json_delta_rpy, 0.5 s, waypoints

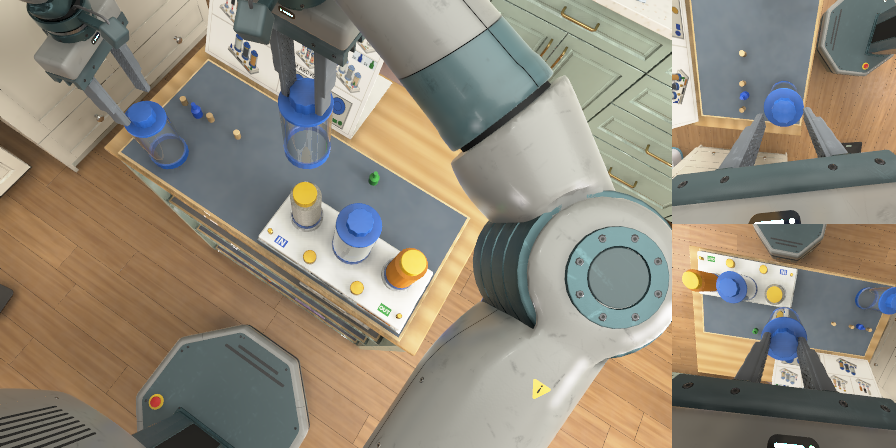R 609 53 346, 1 0 -100, -2 100 0, 43. L 510 356 197, 0 0 -100, -97 -26 0, 62. Base. Camera 350 -139 785, 28 13 -95, 55 -83 5

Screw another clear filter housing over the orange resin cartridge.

{"right": {"position": {"x": -43.2, "y": -180.9, "z": 39.2}, "rotation": {"roll": 0.1, "pitch": 0.7, "yaw": 27.7}, "grip": 0.26}, "left": {"position": {"x": -0.1, "y": 0.0, "z": -0.1}}}
